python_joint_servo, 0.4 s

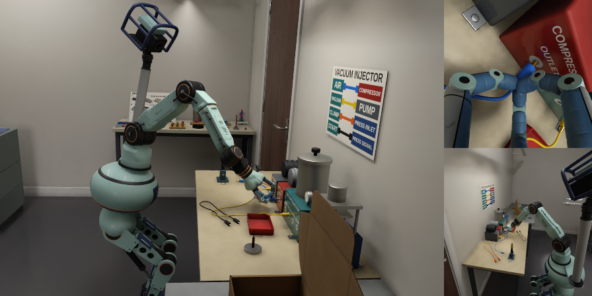R joints 41 38 94 90 30 -54, 553 -366 849, 69 -5 -72, 31 -88 35, 0, tips 0 -9 134, 4 3 130, -8 7 134. Torso joints 196. Base. Camera 206 -1767 1439, 9 96 -25, 100 -8 4
arm.servo_j([0.710, 0.670, 1.635, 1.565, 0.516, -0.939])
arm.gripper.move(0.000)
arm.move_thumb(0.000, -0.009, 0.134)
arm.move_index(0.004, 0.003, 0.130)
arm.move_middle(-0.008, 0.007, 0.134)
torso.move(0.196)
base.move(0.000, 0.000, 0.000)

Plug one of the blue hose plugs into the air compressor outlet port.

arm.servo_j([0.699, 0.682, 1.603, 1.539, 0.508, -0.901])
arm.gripper.move(0.023)
arm.move_thumb(0.000, 0.015, 0.112)
arm.move_index(-0.019, -0.011, 0.103)
arm.move_middle(0.021, -0.012, 0.099)
